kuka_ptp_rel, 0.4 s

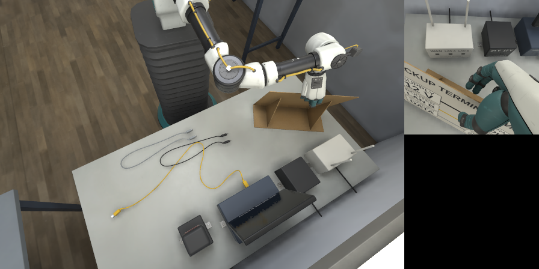R joints 14 74 84 -128 89 -73, 435 -561 1042, 41 22 -89, -24 -91 -34, 40, tips 15 19 124, 24 74 125, 6 74 125, -10 40 66, -21 39 60. Torso joints 407. Base. Camera -131 -863 1682, 12 37 -92, 96 -28 1

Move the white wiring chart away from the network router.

PTP_REL {A1 -0.42, A2 -0.26, A3 0.15, A4 -0.23, A5 -0.31, A6 0.29}
GRIP(38.1)
SET_thumb({thumb_x 0.1, thumb_y 2.3, thumb_z -0.1})
SET_index({index_x -0.1, index_y -2.4, index_z 0.4})
SET_middle({middle_x 0.0, middle_y -2.7, middle_z 0.4})
